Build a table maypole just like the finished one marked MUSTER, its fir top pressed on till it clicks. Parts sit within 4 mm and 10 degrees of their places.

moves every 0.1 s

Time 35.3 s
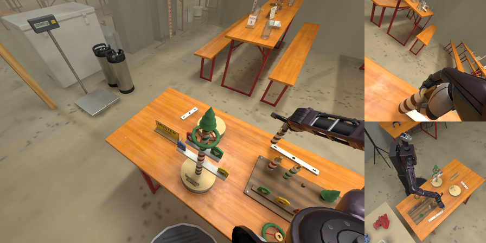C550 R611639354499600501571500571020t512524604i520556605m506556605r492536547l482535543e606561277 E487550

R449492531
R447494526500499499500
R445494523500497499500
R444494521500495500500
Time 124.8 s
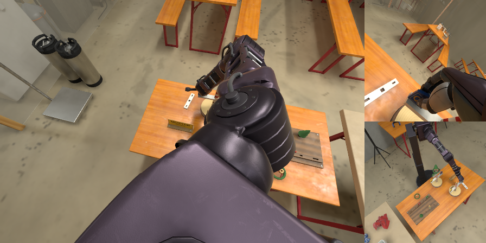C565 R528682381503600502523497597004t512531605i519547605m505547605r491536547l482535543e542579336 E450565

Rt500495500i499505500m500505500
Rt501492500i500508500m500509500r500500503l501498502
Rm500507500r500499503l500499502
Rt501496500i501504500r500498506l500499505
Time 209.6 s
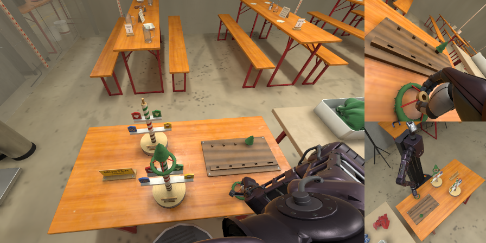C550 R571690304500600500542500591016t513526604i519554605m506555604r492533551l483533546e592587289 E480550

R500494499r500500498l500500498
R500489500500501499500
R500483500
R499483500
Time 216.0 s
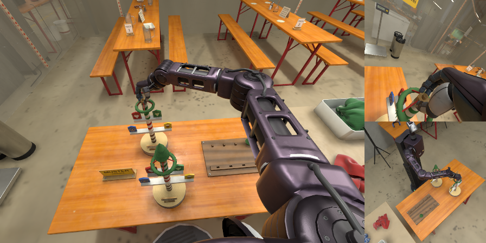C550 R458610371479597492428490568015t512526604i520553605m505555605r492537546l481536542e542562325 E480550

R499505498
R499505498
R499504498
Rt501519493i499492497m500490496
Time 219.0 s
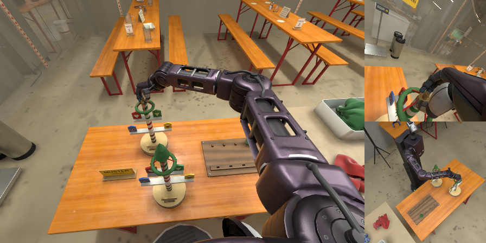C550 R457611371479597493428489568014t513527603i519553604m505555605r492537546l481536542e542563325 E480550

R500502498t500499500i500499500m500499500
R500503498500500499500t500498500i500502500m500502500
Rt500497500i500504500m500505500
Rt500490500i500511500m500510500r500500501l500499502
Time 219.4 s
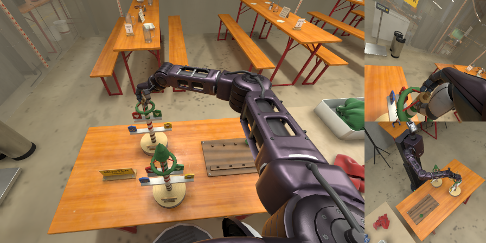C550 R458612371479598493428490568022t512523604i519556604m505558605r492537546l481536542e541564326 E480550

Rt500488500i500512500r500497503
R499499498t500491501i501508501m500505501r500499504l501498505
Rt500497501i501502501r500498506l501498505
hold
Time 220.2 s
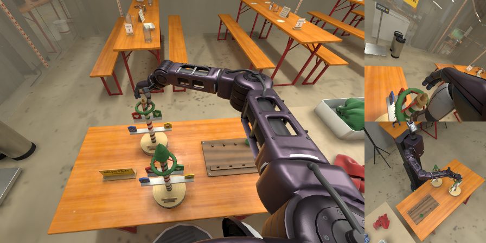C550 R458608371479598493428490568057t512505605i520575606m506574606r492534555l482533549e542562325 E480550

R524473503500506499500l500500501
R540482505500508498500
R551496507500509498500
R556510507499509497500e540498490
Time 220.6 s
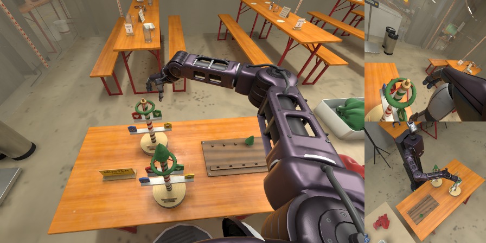C550 R474603374481598495435491576061t512502605i520576606m506576606r492534555l482533550e553559324 E480550

R557518505499510497500
R556520500500510497500
R555520495500510498500
R555520489500510498500
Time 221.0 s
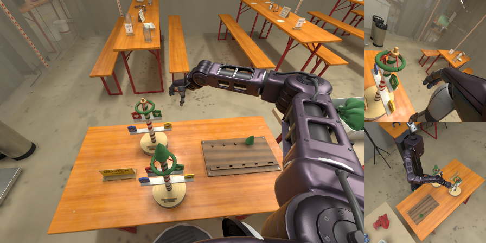C550 R496611374483599497446493584061t512502605i520576606m506576606r492534555l482533550e569560318 E480550

R554520484499510497500
R553521479499509497500
R551522475499509497500
R547525474500509498500
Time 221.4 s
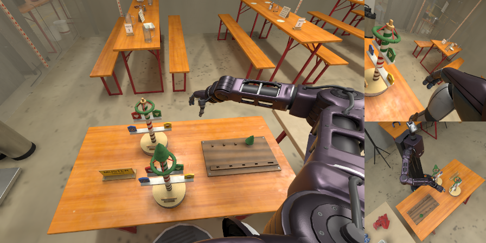C550 R517619366486599498457496590061t512502605i520576606m506576606r492534555l482533550e584562308 E480550

R543530475500510498500
R534534480499509498500
R522533487499507498500
R510525493499504498500e501503498
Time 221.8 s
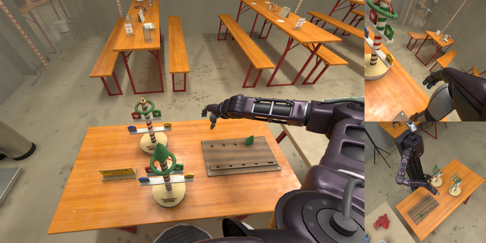C550 R529632359488599499467497594061t512502605i520576606m506576606r492534555l482533550e592564300 E480550

R502513497500502499500e499500501
R499503499e499500501
hold
hold
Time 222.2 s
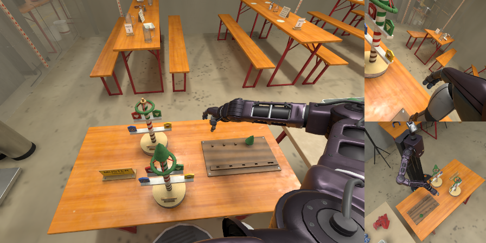C550 R529634359489599499468497595061t512502605i520576606m506576606r492534555l482533550e592565300 E480550

B500499501
R499500500 B497493509
B492481524
B487467540
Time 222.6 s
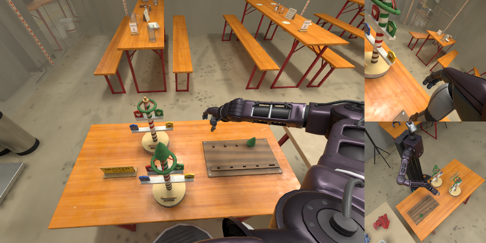C550 R530634359489599499468497595061t512502605i520576606m506576606r492534555l482533550e593565299 E480550

B483456551
R504500499 B481452556
B482453556
B485458550
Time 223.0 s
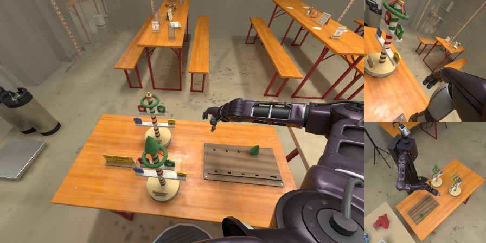C550 R529634359488599499468497595061t512502605i520576606m506576606r492534555l482533550e590565299 E480550

B489470537
B493483520
hold
hold
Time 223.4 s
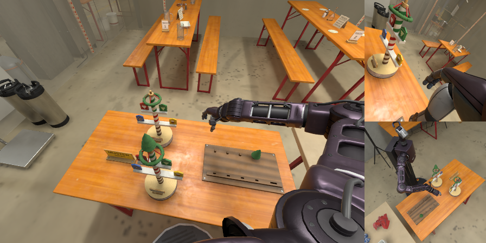C550 R528634359489599499468497595061t512502605i520576606m506576606r492534555l482533550e591565300 E480550

hold
hold
hold
hold
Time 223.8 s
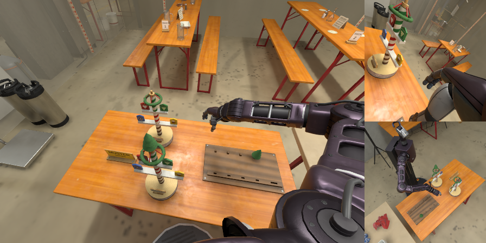C550 R529634359488599499468497595061t512502605i520576606m506576606r492534555l482533550e592565300 E480550

hold
hold
R514505497500503499500
R530512495500506499500
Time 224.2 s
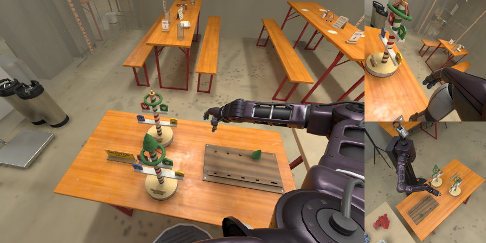C550 R533635358489599499470497595061t512502605i520576606m506576606r492534555l482533550e593565299 E480550

R545518492500509498500
R550519491500510498500
R553520490499510497500
R554521491499510497500
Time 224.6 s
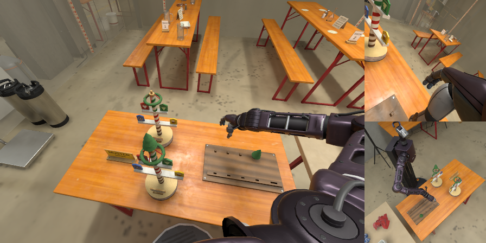C550 R552643355492600500482499598061t512502605i520576606m506576606r492534555l482533550e598564292 E480550

R553521491500511497500
R554521491500511497500
R553521491500511497500
R554521491499511498500
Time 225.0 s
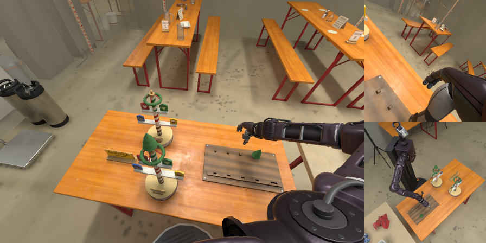C550 R573652352495600501497499600061t512502605i520576606m506576606r492534555l482533550e602563286 E480550

R554521491499511498500
R554521491500510497500
R551524491500510497500
R547526492500510497500
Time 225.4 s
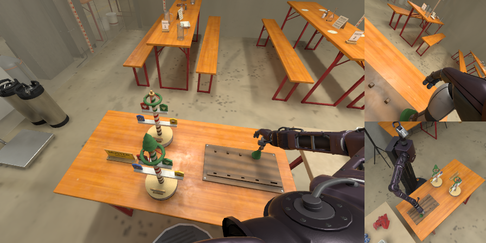C550 R594661349498600500511500599061t512502605i520576606m506576606r492534555l482533550e603564284 E480550

R532527495500508498500
R517526497500505498500
R504517499
R500507499
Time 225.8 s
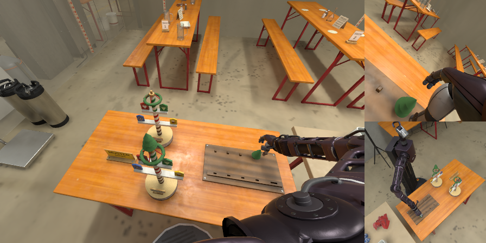C550 R601669347500600500517500599061t512502605i520576606m506576606r492534555l482533550e600571285 E480550

hold
hold
R498499500
R498505501
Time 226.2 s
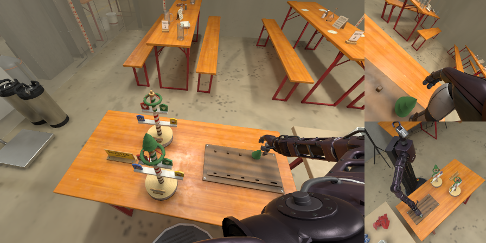C550 R601669347500600500517500599061t512502605i520576606m506576606r492534555l482533550e600571285 E480550

R498516501
R498528500
R498537500
R498539500
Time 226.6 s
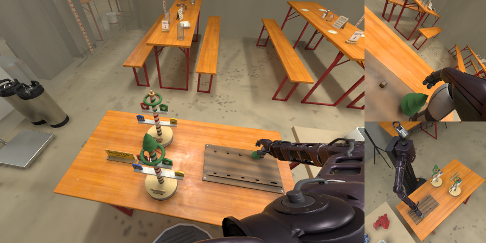C550 R601681348500600500517500599061t512502605i520576606m506576606r492534555l482533550e597580286 E480550

R499536500
R499528499
R499520499
R499512498
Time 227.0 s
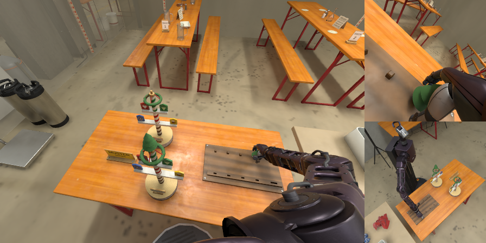C550 R601692348500600500517500599061t512502605i520576606m506576606r492534555l482533550e589594285 E480550

hold
hold
hold
Rt500511500i500489500m500488500
hold
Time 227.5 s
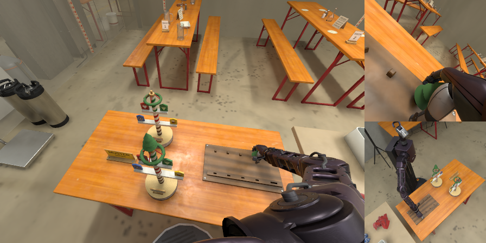C550 R601692347500600500517500599057t512504605i520574606m506574606r492534555l482533550e588596284 E480550

Rt500511500i500489500m500488500
Rt500510500i500488500m500487500
Rt500510500i500487500m500487500
Rt500507500i500491500m500494500
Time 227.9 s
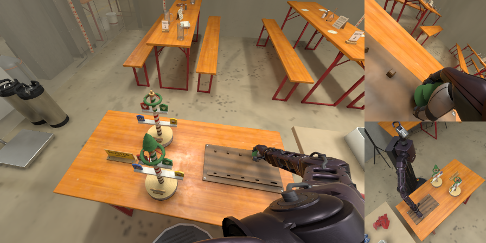C550 R601692347500600500517500599029t512516605i521560606m506557606r492534555l482533550e588596284 E480550

Rt501501499i499497499m500498499
Rt501510498i499495498m499496498r500500499l501500499
Rt502519495i498491497m499492496r500500497l501500498
Rt502523494i498489497m499490496
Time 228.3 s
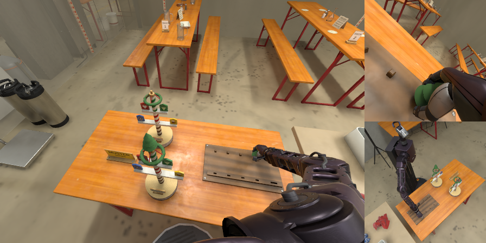C550 R601692347500600500517500599027t513517604i520558605m505555605r492534554l482533549e588596284 E480550

Rl501500498
Ri499489497r500500498l500500498
Rr500500498
Ri499490498r500500498l500500498
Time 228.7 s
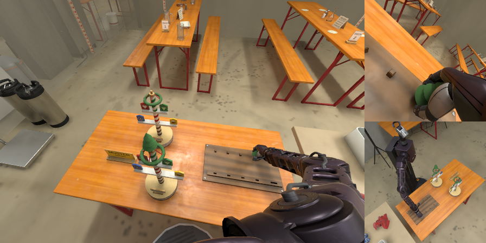C550 R601692347500600500517500599025t513518604i520557605m505554605r492534552l482533547e588596284 E480550

hold
R500498500t501520495r500500498l500501498
R500495500
R500491500
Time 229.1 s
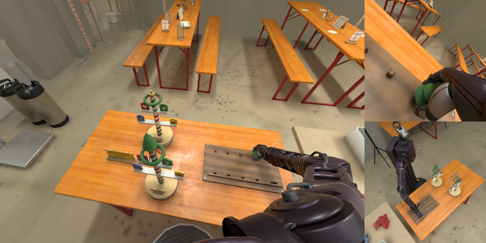C550 R601691347500600500517500599025t513518604i520557605m505554605r492534549l482534544e589595285 E480550

R500484500t500520494r500501498l500501499
R500480500t499514497i499493499m500494498
R500484499t500515497m500493498l500501499
Rr500501499
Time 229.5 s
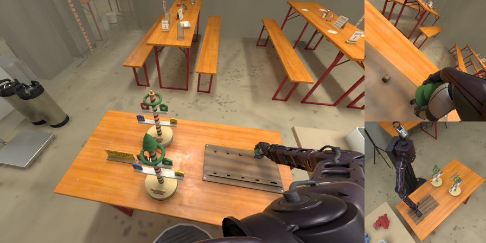C550 R601686347500600500517500599026t511518604i520557605m505555605r492535548l482535543e593588285 E480550

Rt502517496i498491498
hold
hold
R484490504
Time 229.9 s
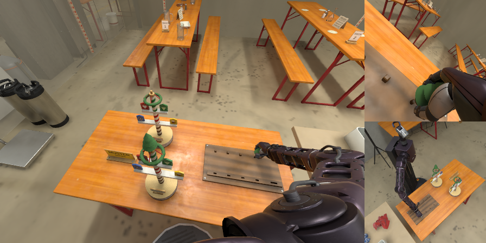C550 R601685347500600500517500599025t512518604i520557605m505555605r492536547l482535543e593588285 E480550

R469480508
R458471511499500500500
R453469512t501519495i499490497m500492496
R450467512499500501500t502521494i499489497m500491496
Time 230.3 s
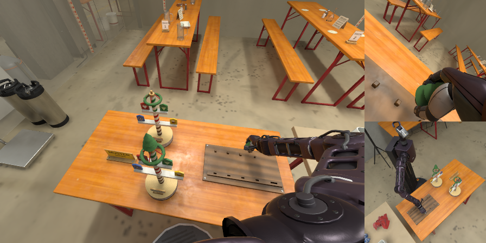C550 R585674352500600500517500599025t512518604i520556605m505554605r492536547l482535543e595578290 E480550

R450467512
R450466512
R448465513t502520495e494489513
R448466513e491491515
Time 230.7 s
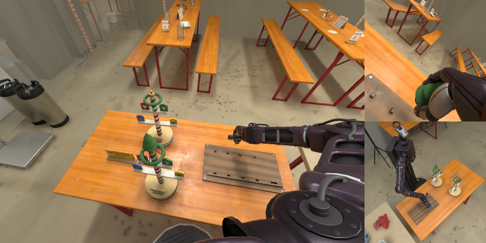C550 R565661357499600500517501599024t512518604i520556605m505554605r492536547l482535543e594573294 E480550

R449467514
R449467514499499501500
R449466514
R449466513
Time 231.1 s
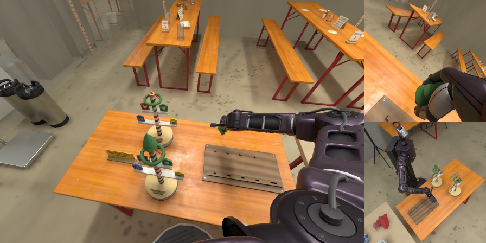C550 R546649363499600499516502599024t512518604i520556605m505554605r492536547l482535543e589571301 E480550

R448466513
R449466513
R449466513500500501500e472495524
R449466513e470493524
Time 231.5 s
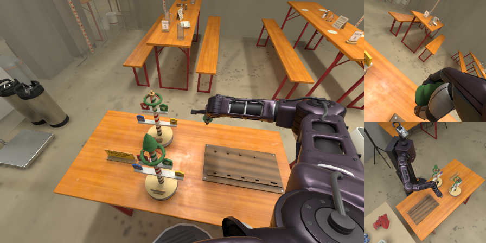C550 R526635368498600499516502599024t512518604i520556605m505554605r492536547l482535543e580570309 E480550

R450466513e468492523
R450466512e465491522
R449466512e461486522
R449466512500499500500e458476522
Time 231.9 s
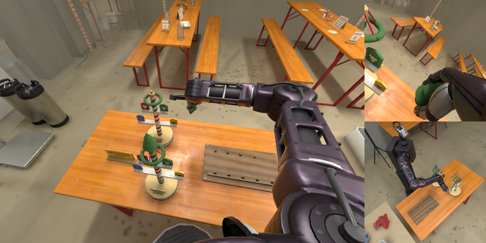C550 R507622373498600498516502599024t512518604i520556605m505554605r492536547l482535543e566566318 E480550

R449466513e455469520
R450466512500500501500e452464517
R449465512500500501500
R449465512
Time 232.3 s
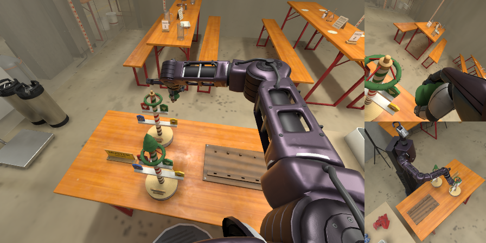C550 R488610379497600498516503599024t512518604i520556605m505554605r492536547l482535543e548554325 E480550

R449466512
R449467513
R451471512e441470495
R463489508e454478493
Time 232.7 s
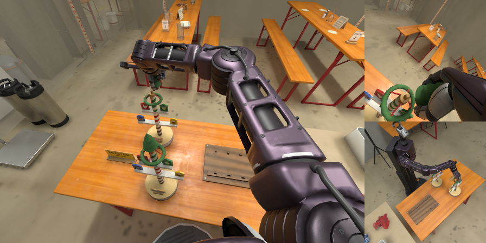C550 R468598384497600497515503599024t512518604i520556605m505554605r492536547l482535543e527548326 E480550

R478503505501500501500
R491512501
hold
hold
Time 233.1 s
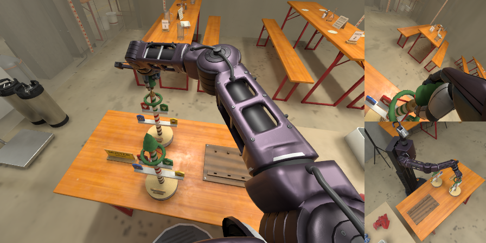C550 R465601385496600497515503599024t512518604i520556605m505554605r492536547l482535543e519547324 E480550

hold
hold
hold
hold
R500499498
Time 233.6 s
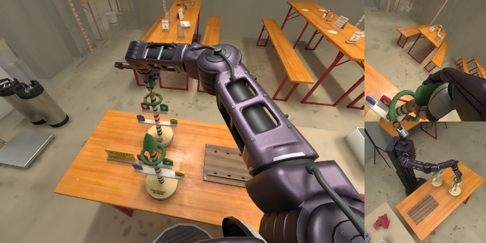C550 R465601385496600498515503599024t512518604i520556605m505554605r492536547l482535543e519547324 E480550

R500499497
hold
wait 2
R500500498
R500501497501500499500
